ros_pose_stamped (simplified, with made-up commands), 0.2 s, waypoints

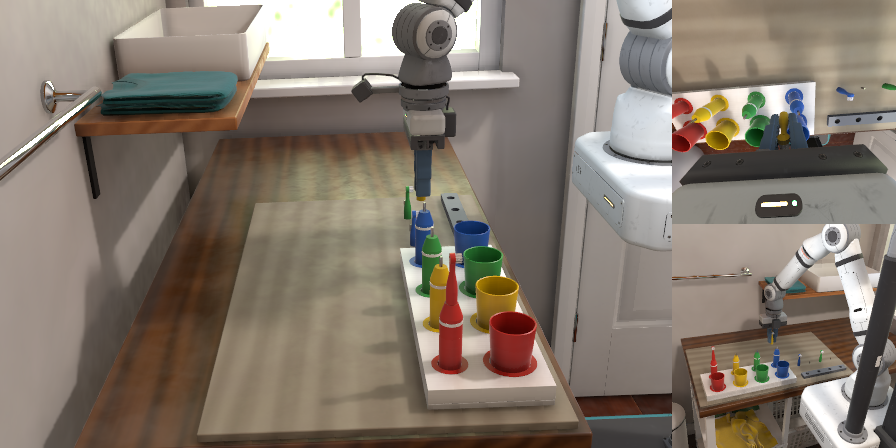R 480 188 178, 1 0 -100, 0 -100 0, 13. Base. Camera 606 1225 570, 0 -92 -40, -100 1 -4
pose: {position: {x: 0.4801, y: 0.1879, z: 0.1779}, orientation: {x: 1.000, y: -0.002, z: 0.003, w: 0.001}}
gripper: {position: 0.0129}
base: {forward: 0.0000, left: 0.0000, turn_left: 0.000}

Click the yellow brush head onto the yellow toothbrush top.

pose: {position: {x: 0.4815, y: 0.2443, z: 0.1816}, orientation: {x: 1.000, y: -0.002, z: 0.003, w: -0.002}}
gripper: {position: 0.0000}
